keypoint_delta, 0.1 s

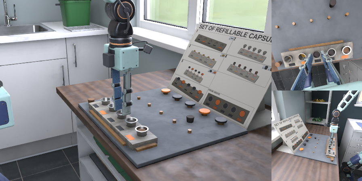R -42 353 849, 0 100 0, 56 0 -83, 36. Camera 424, 0 34 94, 100 0 0

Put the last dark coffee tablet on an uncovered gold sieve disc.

R500497500
